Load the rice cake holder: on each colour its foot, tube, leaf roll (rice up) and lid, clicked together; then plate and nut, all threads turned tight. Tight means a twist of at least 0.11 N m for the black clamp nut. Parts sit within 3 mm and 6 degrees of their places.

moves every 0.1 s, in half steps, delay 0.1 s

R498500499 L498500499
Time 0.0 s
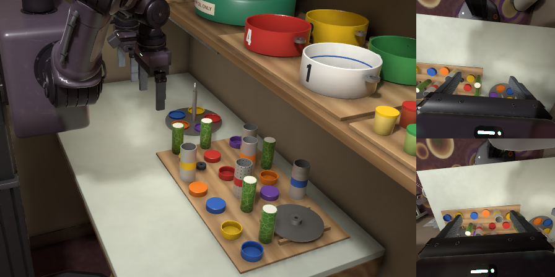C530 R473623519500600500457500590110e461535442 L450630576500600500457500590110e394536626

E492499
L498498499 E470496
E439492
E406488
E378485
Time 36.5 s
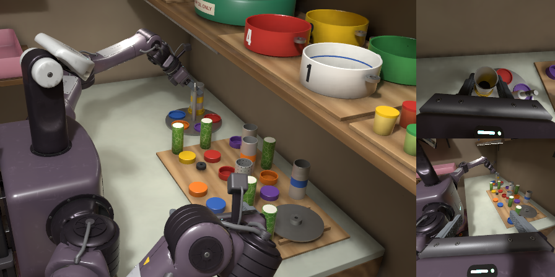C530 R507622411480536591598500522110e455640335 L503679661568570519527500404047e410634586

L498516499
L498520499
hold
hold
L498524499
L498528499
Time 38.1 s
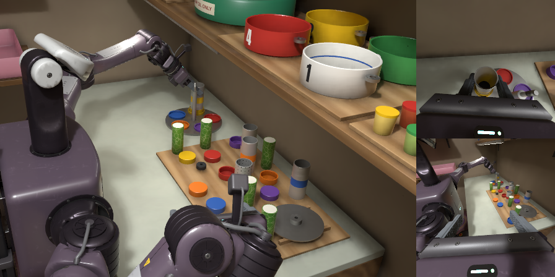C530 R508622411480536591598500522110e455640335 L503679661568570520527500404047e410635586

hold
hold
hold
hold
L498490499
L498478499
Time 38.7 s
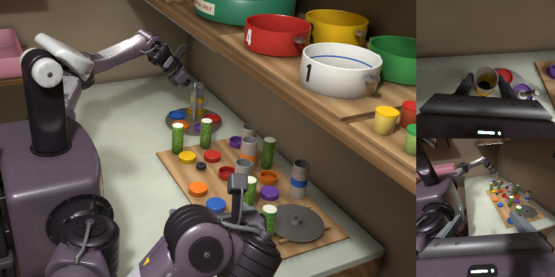C530 R507622411480536591598500522110e455640335 L503680661568571519527500404057e410635586

L500452497
L500430497500500500495e519462492
L498424496e526458489
L497432498
L500458497
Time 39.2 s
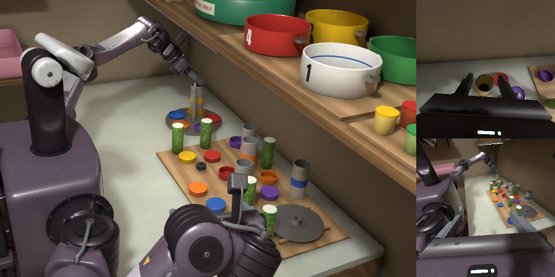C530 R507622411480536591598500522110e455640335 L503666661568570519527500404057e413628585

L503482492500502500500
L511494479501506498500
L520498457502514494500
L526496427501524488500
L528494401501534486500
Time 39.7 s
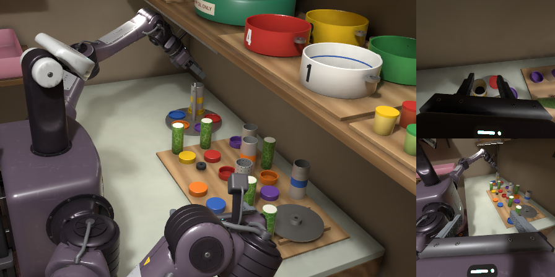C530 R507622411479536591598500522110e455640335 L506660656570569516522500402052e413626584

L517494382501544483500
L504498372500550480500
L493506371496552479500
L486516371495552481500
L489528376495550481500
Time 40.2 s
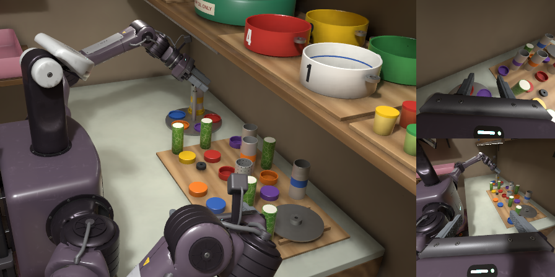C530 R507622411479536591598500522110e455640335 L510660625581557485482500402052e396635585

L497536385492546481500
L506538404493538487500
L510534427494528491500
L510522454495518494500
L504512478
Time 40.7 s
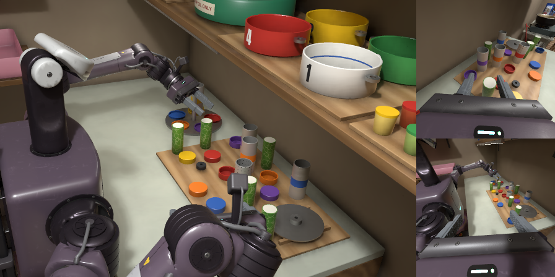C530 R507622411480536591598500522110e455640335 L510669597576544453447501415052e391641585

L500502493
hold
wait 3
L498500499
L499500502
hold
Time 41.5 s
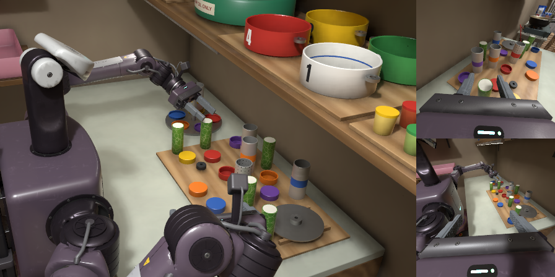C530 R507622411480536591598500522110e455640335 L511671595575542450444500417052e391642585

hold
hold
L497512498
L497524498500502500493
L498524499
L500516500
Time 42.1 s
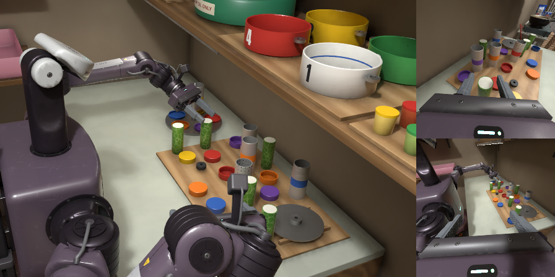C530 R507622411480536591598500522110e455640335 L511674595575542449444500417052e392642585

L498508499
hold
hold
L498498499500500500490
hold
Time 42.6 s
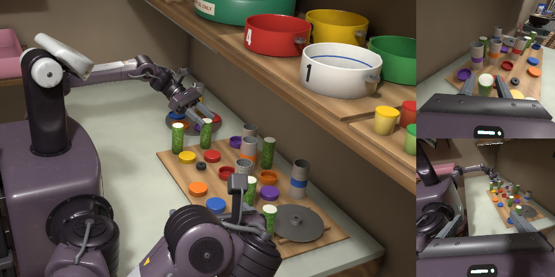C530 R507622411480536591598500522110e455640335 L511676595575542449444500417045e392642585

L498500499
hold
hold
L500494503500498500500
L504482511500496500500
L513456530501490498500
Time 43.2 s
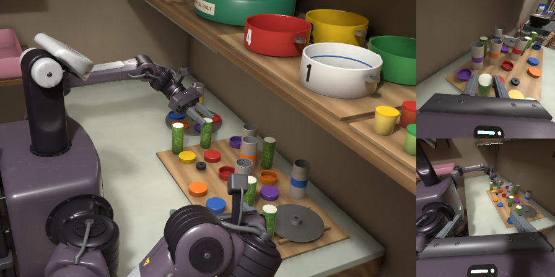C530 R507622411480536591598500522110e455640335 L511676595575542450444500417035e392642585

L515448537501490498500e516480502
L507468520500494500500
hold
hold
hold
L500490503
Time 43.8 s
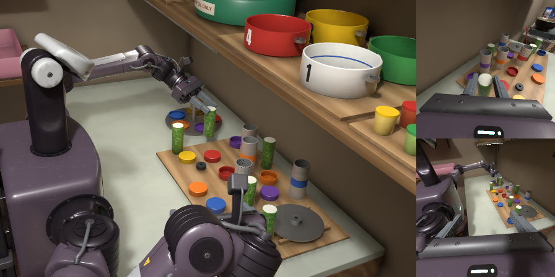C530 R507622411480536591598500522110e455640335 L514668601578542454449500414035e394640586

L504480511500496500500
L513454533500490500500
L519428557500484500500
L522410587500476500500
L520408609500468500500
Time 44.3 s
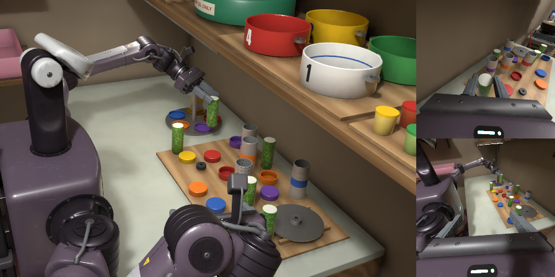C530 R507622411480536591598500522110e455640335 L516659608581542459455500411035e398637586

L506424620500464500500
L488448627501460498500
L467472626501460498500
L450490618500462500500
L441498601502466501500
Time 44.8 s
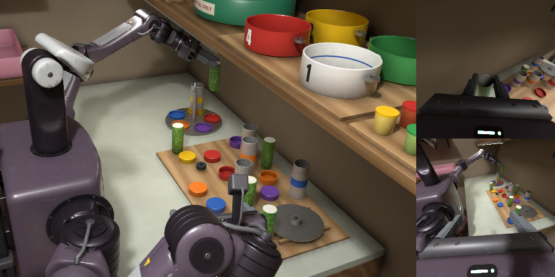C530 R507622411480536591598500522110e455640335 L516642641590542488487500401035e409628585

L442500579502472501500
L456504552500480500500
L472510527500488500500
L487516510
L496516502
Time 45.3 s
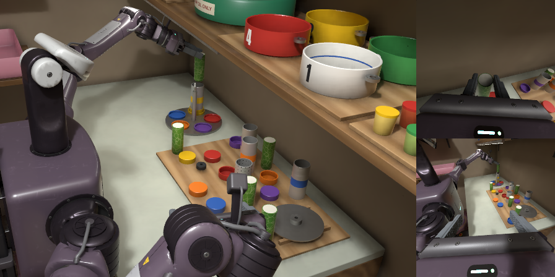C530 R507622411480536591598500522110e455640335 L503643660590543509510500400035e406629585

L500508497501500498500
hold
hold
hold
hold
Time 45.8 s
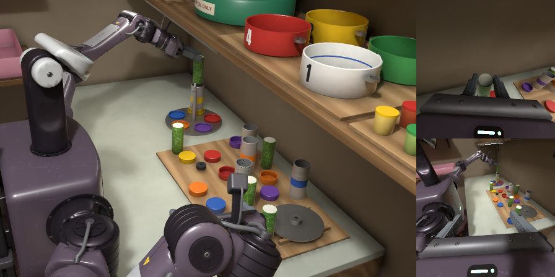C530 R507622411480536591598500522110e455640335 L503646660590542509510500401035e404631585

hold
hold
L498496496
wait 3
L497504498
L497512498
L497520498
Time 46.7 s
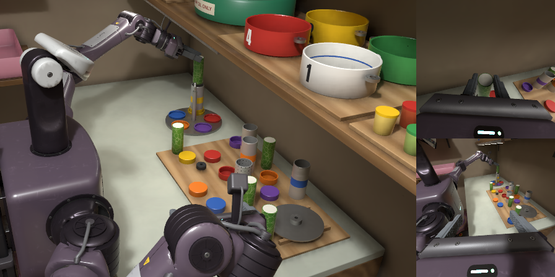C530 R507622411480536591598500522110e455640335 L502647660590542509510500401035e404631586

L497528498
L497542498
L498552499
L498558499
L500558497
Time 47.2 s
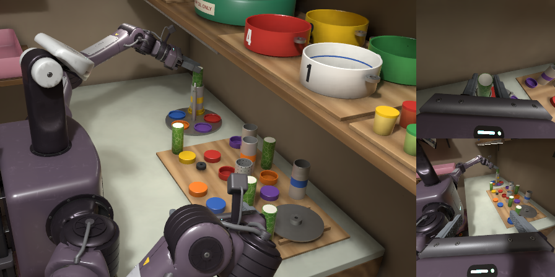C530 R507622411480536591598500522110e455640335 L502658660590542509510500401035e400636586

L497548498
L497536498
L497522498
L500512497
L500504497
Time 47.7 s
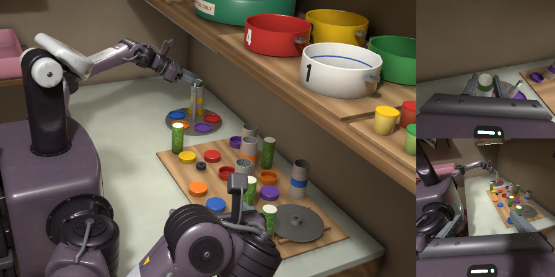C530 R507622412480536591598500522110e455640335 L502669660590542509510500401035e398640586

hold
hold
hold
L498498499500500500513
hold
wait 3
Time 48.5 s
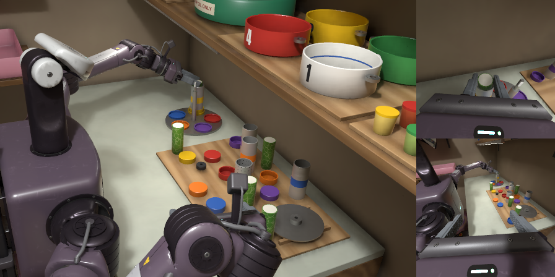C530 R507622411480536591598500522110e455640335 L502670660590542509510500401039e398641586

hold
hold
hold
L500488497
L500472497500500500521
L499448494
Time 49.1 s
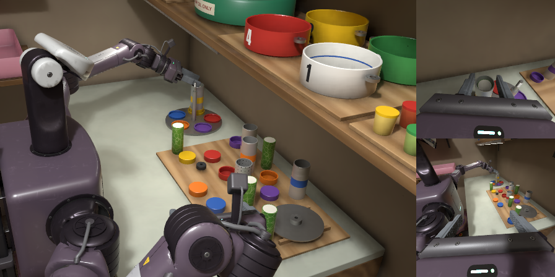C530 R507622412480536591598500522110e455640335 L502668660590542509510500401048e398641586

L501430486
L507436465500502503500
L512456441500504507500
L518478411498504509500
L526494384500504510500
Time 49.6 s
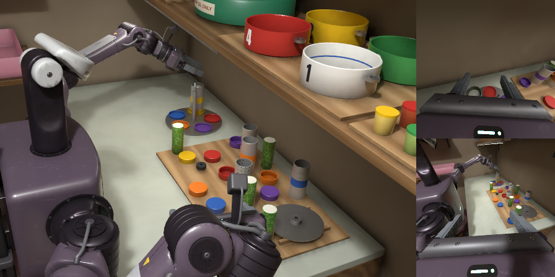C530 R507622411480536591598500522110e455640335 L505655651589545508509500400069e397637586

L529500366499506512500e465506493
L532500359499508512500e481500495
L532506356500508513500e494498498
L532514356499508514500e504494501
L531532357499508514500
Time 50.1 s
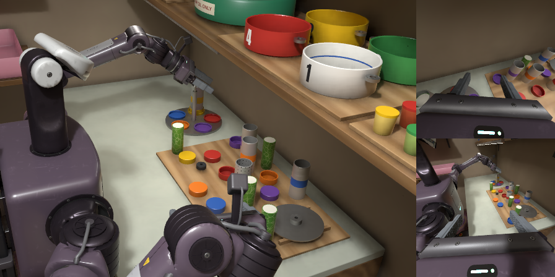C530 R507622411479536591598500522110e455640335 L514656614583555503503500400069e389638584

L531554357500508513500
L529572356500508513500
L531582357500508513500
L530586362500508513500e556480505
L527586372499506512500
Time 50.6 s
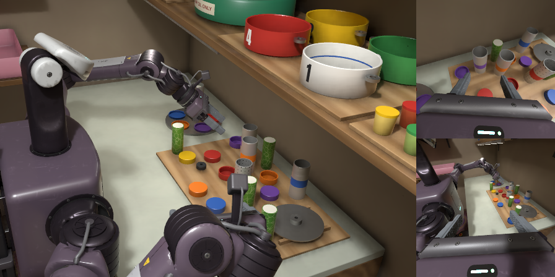C530 R507622411480536591598500522110e455640335 L523674575575566498496500400069e395637586

L521574397500504510500
L514564423500504507500
L507540455
L500520480499502502500
L499504494
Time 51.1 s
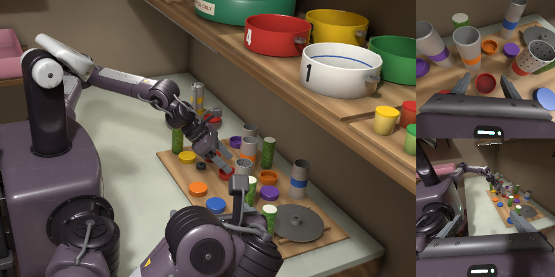C530 R508622411479536591598500522110e455640335 L528691553571571495493500400069e410634586

hold
hold
L497500500
L497502500
L497512500
L497522500501500498493
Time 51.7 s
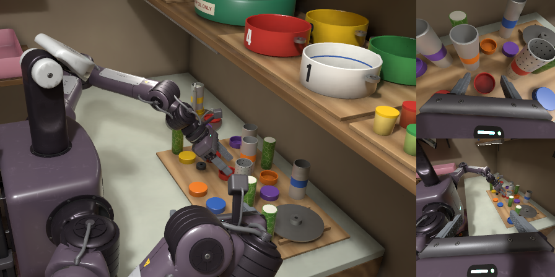C530 R507622411480536591598500522110e455640335 L528691553570571495493500400069e411634586

L497524500
L498518499500500500500
L499510502
hold
L497498500
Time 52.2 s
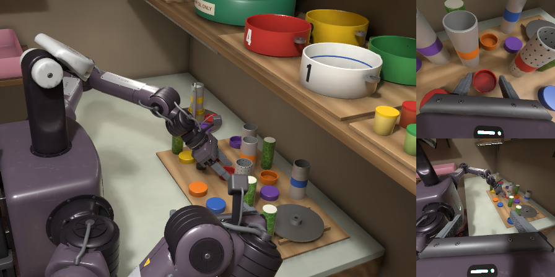C530 R507622411480536591598500522110e455640335 L528697553570571495493500400062e411636586

L497498500500500500482
hold
L498500499
hold
hold
hold
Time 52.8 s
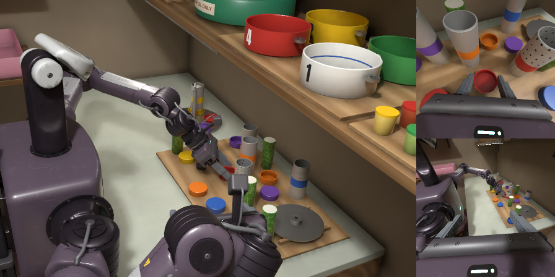C530 R507622411480536591598500522110e455640335 L528697553571571495493500400054e411636586

hold
L498496506500498500500
L496488515500494500500
L496470538500482500500
L494456564500470500500
L492444597500456500500e492478497
L489440623501444498500
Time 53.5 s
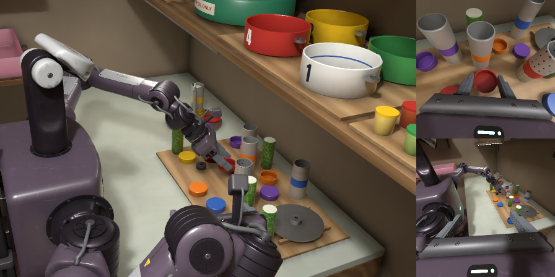C530 R507622411480536591598500522110e455640335 L528691561570571504506500400054e410635586

L486440640500436500500
L484444649500430500500
L483456651502428501500e539472492
L481474649502428501500e551470489
L480490648503428500500e561478486
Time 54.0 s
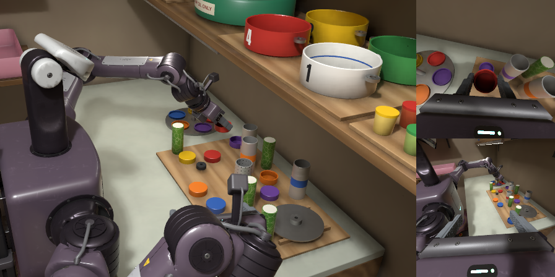C530 R507622411480536591598500522110e455640335 L524677598556571543561499421054e413629585

L478504644503428500500e573488483
L478530637502432501500e584498479
L478550627502438501500
L482566602502450501500
L485568572501462498500
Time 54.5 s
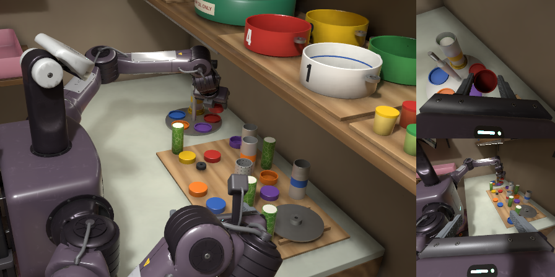C530 R508622411480536591598500522110e455640335 L518681636519571568596500473054e432627580

L490550543501478498500
L494528521502490501500
hold
L498502499500500500500
L498500499
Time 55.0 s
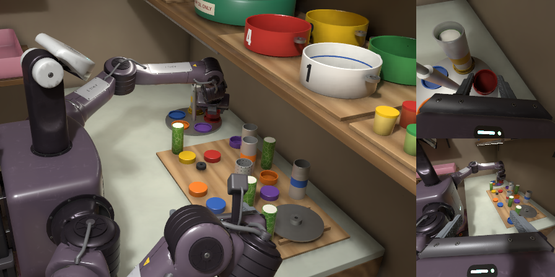C530 R507622411480536591598500522110e455640335 L516692648505571571600501493054e443633577

hold
hold
hold
L497500500
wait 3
L497504500
L497512500
